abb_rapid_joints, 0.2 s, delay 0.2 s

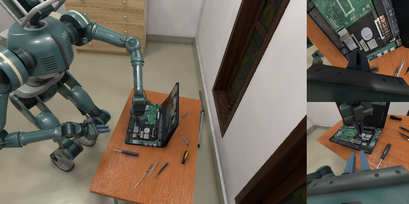R joints 0 35 -40 113 -130 30 -27, 380 -35 134, 46 75 -48, 85 -53 0, 14. L joints 82 16 -125 72 94 -53 -55, 497 110 79, 0 0 -100, 93 -37 0, 9. Torso joints 245. Base. Camera 894 -559 1069, -30 64 -71, 88 47 5
T_ROB_R: MoveAbsJ [0.3,35.1,-40.2,112.6,-130.2,29.9,-26.7], vmax, fine, tool0;
T_ROB_R: g_MoveTo 13.5;
T_ROB_L: MoveAbsJ [82.3,15.8,-125.0,71.8,94.4,-52.7,-54.8], vmax, fine, tool0;
T_ROB_L: g_MoveTo 8.8;
Set_torso [244.9];
Set_base [0.0,0.0,0.0];

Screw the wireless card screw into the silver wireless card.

T_ROB_R: MoveAbsJ [0.3,35.1,-40.3,112.5,-130.2,29.8,-26.8], vmax, fine, tool0;
T_ROB_L: MoveAbsJ [81.0,18.7,-122.2,74.0,90.7,-54.0,-2.1], vmax, fine, tool0;
T_ROB_L: g_MoveTo 0.0;
Set_base [0.0,0.1,0.0];
